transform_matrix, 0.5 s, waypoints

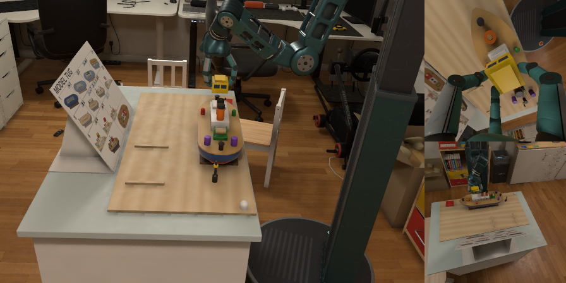R 427 73 206, -1 -1 -100, -74 68 0, 48, tips 0 -22 153, 46 27 153, -19 11 152. Base. Camera 105 1292 716, 21 -84 -51, -96 -28 6
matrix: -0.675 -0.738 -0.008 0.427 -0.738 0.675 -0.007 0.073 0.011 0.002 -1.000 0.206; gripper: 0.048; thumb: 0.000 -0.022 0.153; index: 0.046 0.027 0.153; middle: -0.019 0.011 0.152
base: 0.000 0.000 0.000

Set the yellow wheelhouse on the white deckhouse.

matrix: -0.675 -0.738 -0.004 0.424 -0.737 0.675 -0.009 0.073 0.010 -0.003 -1.000 0.169; gripper: 0.033; thumb: 0.000 -0.019 0.152; index: 0.037 0.021 0.153; middle: -0.017 0.010 0.152
